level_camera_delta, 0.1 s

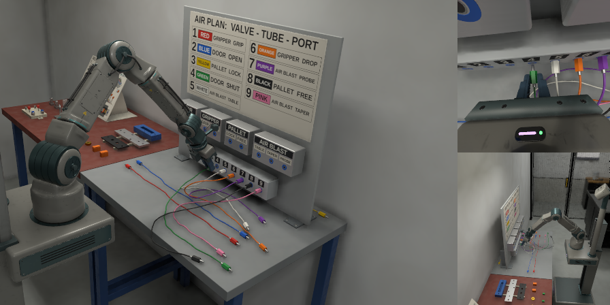R -15 743 1559, 37 87 34, 68 0 -74, 15. Base. Camera 1686, 3 40 92, 100 -8 0

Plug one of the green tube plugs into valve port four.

R504500504500500500486 B500500500
